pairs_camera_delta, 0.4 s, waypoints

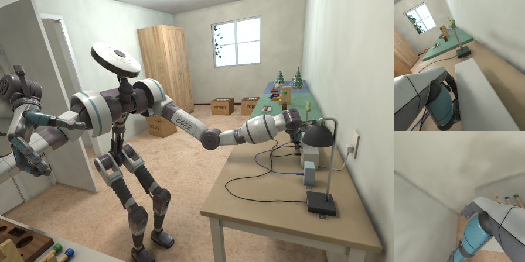R -354 36 538, 92 39 4, -27 72 -64, 119, tips 21 -14 152, 30 130 154, 6 130 155. L 585 97 1201, 26 92 31, -24 37 -90, 0, tips 21 -45 132, 29 -68 135, 9 -55 79. Base. Camera 609, -11 -93 -35

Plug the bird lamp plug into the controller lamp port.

R: position x=+0 y=+0 z=+0 | L: position x=-2 y=+1 z=+1 thumb thumb_x=+0 thumb_y=+2 thumb_z=+0 index index_x=+0 index_y=-2 index_z=+0 middle middle_x=+0 middle_y=+0 middle_z=+0 | base forward=+0 left=+0 turn_left=+0.0
